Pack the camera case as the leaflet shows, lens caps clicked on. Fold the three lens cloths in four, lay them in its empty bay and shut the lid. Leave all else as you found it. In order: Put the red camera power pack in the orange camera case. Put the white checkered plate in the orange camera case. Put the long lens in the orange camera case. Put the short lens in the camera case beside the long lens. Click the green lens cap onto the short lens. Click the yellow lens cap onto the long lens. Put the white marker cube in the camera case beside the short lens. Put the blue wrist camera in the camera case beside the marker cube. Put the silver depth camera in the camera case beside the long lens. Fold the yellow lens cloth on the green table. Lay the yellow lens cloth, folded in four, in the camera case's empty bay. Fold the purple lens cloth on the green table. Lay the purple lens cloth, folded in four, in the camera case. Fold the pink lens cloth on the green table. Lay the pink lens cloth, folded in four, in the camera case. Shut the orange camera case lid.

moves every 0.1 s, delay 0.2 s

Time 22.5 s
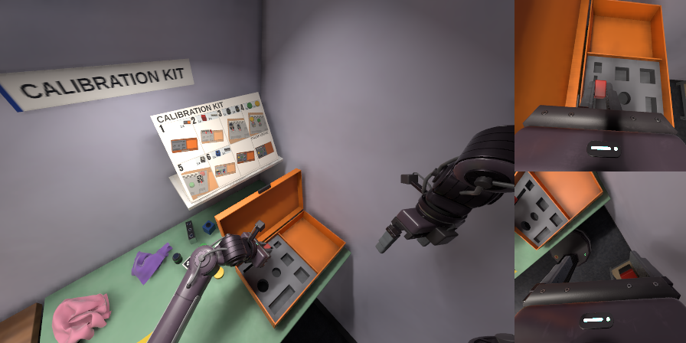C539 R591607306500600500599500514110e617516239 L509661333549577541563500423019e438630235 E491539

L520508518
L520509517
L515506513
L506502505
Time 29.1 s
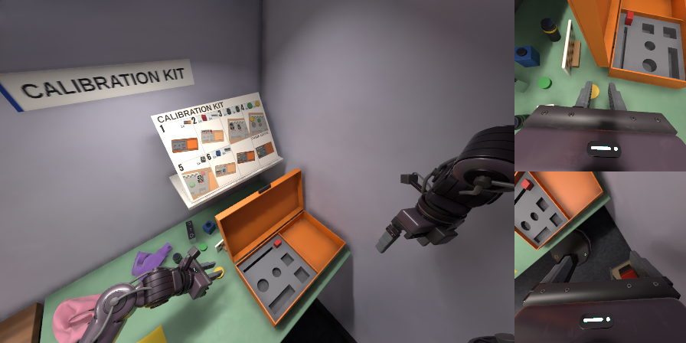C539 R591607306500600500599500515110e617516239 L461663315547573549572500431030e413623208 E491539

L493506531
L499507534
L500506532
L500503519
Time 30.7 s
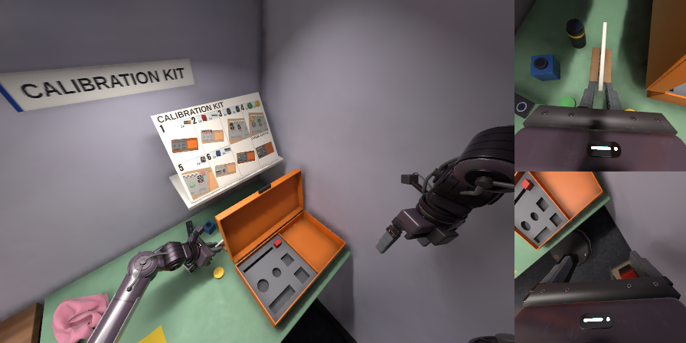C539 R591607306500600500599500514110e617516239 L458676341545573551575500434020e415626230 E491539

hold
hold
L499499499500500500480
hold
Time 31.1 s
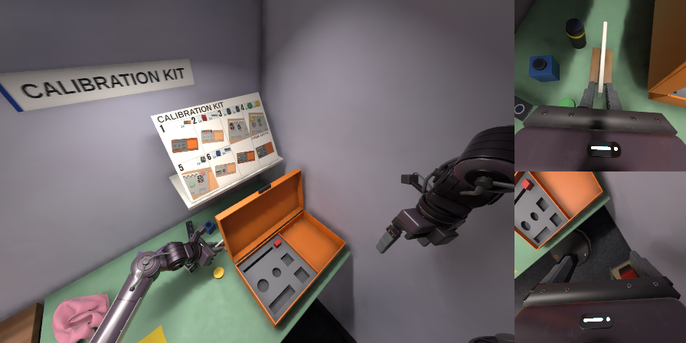C539 R591607306500600500599500514110e617516239 L458676341545573551575500434020e416626230 E491539

hold
hold
hold
hold
hold
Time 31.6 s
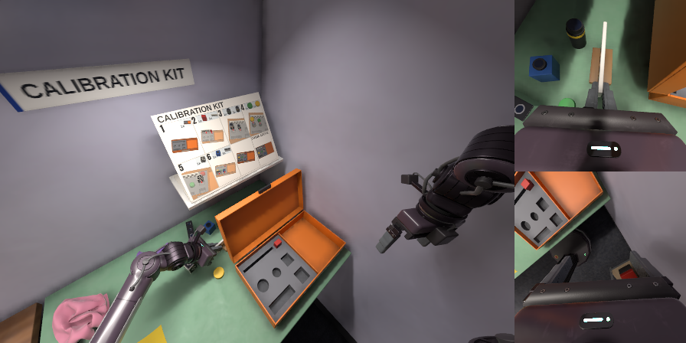C539 R591607306500600500599500514110e617516239 L458676341545574551575500434007e416626230 E491539

hold
L499493499
L499487499e502501500
L499484499
L500485498
L499490499
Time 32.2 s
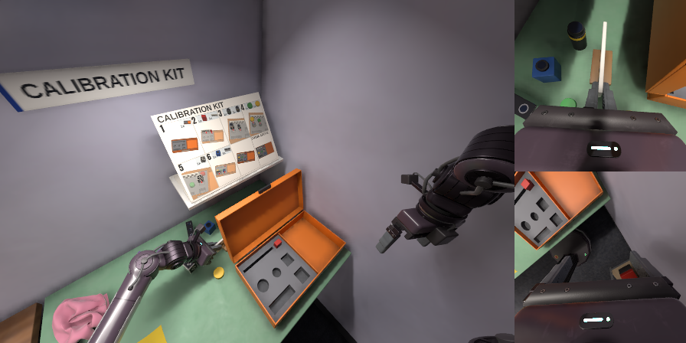C539 R591607306500600500599500514110e617516239 L458673341544574551575500434007e416626230 E491539

hold
hold
L500500499501500499500
hold
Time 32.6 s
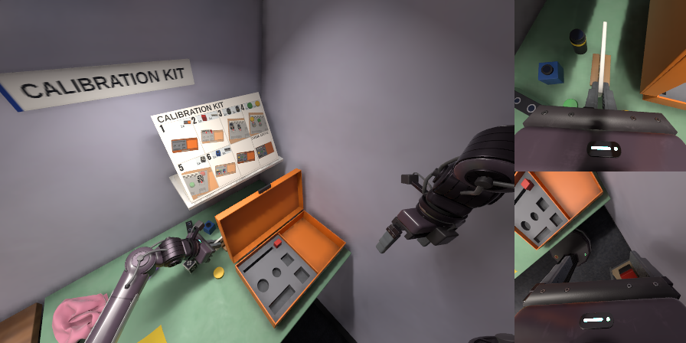C539 R591607306500600500599500514110e617516239 L458670341544574551575500434007e416626231 E491539

hold
L491494489
L482489479500501500500
L479487475
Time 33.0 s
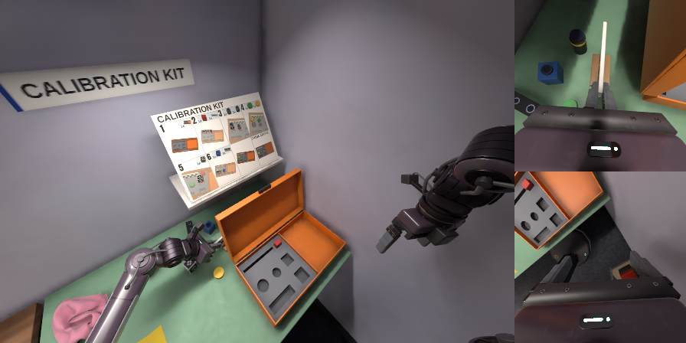C539 R591607306500600500599500514110e617516239 L458670341545573551575500434007e416626230 E491539

L480488475500502499500
L480489475
L480489476
L480488476500501500500
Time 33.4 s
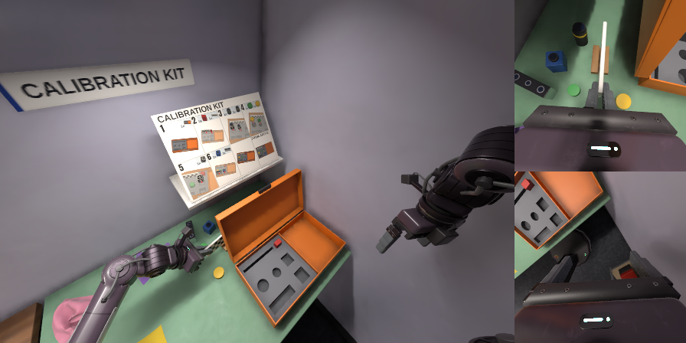C539 R591607306500600500599500514110e617516239 L450665332546573551574500433007e410624222 E491539

L481489475500502500500
L486493472500504500500
L492496469500506500500e495492479
L494497468500506499500
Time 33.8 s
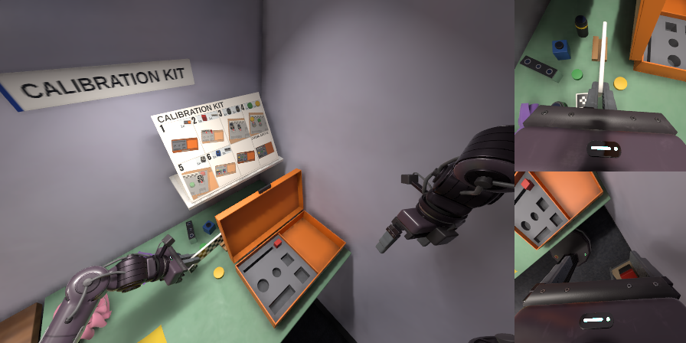C539 R591607306500600500599500515110e617516239 L442660321547573550573500431007e405620213 E491539

L494498469500506499500e489485478
L495498468500507500500e482479477
L497497469501507500500e488482478
L508498474
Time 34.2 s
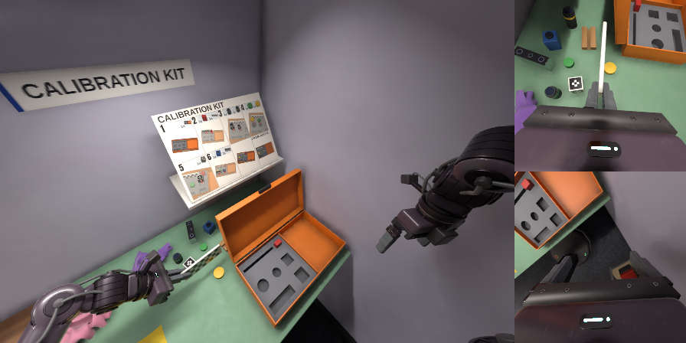C539 R591607306500600500599500515110e617516239 L438659308551573545566500425007e401615203 E491539

L519499480500502500500
L525500483500502500500
L526500483500502500500
L526500482500502499500
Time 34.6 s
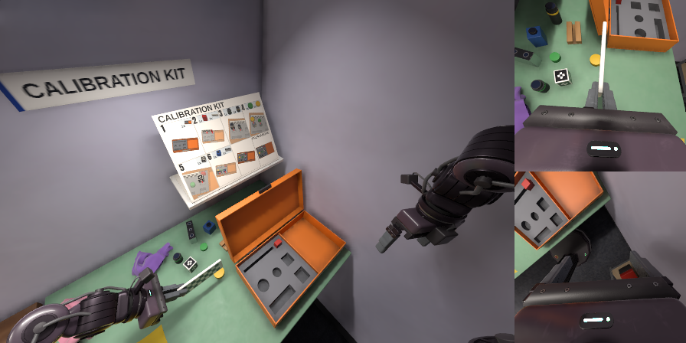C539 R591607306500600500599500515110e617516240 L442659297554573542561500421007e400610194 E491539

L525499485500502499500
L524499499
L524499514500499500500
L523499522500498500500
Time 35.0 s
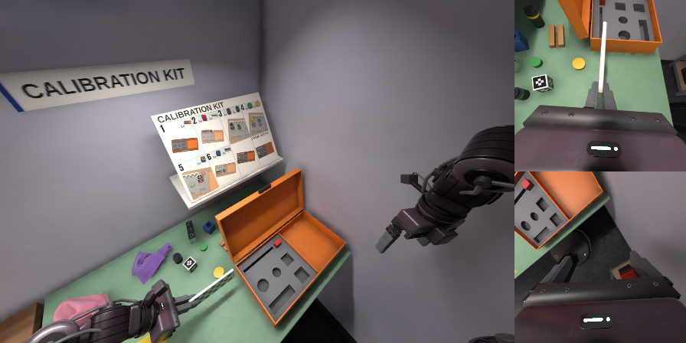C539 R591607306500600500599500514110e617516240 L453659290555573540559500419007e404610189 E491539

L524499522501498500500
L524499521501498500500
L524499521500497499500
L523499521e518517523
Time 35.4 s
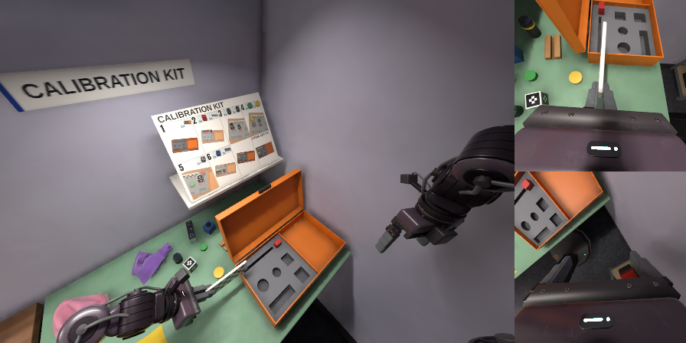C539 R591607306500600500599500514110e617516240 L464659298554573541560500420007e407617197 E491539

L524499521501498500500e519515523
L526500522e517513524
L527501522e517511526
L527501522e518510526
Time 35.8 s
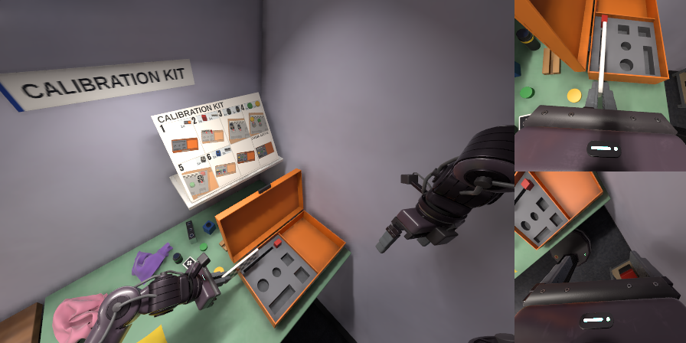C539 R591607306500600500599500515110e617516240 L475659308553573543563500422007e415624208 E491539

L526501520e518508524
L516500512
hold
hold
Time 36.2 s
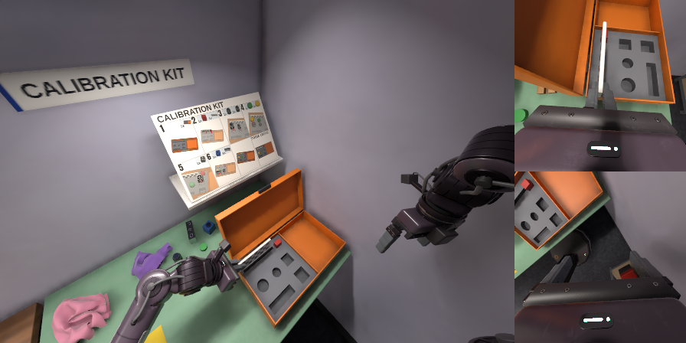C539 R591607306500600500599500515110e617516239 L487660318552573543563500423007e422628218 E491539

L498499498
hold
hold
hold
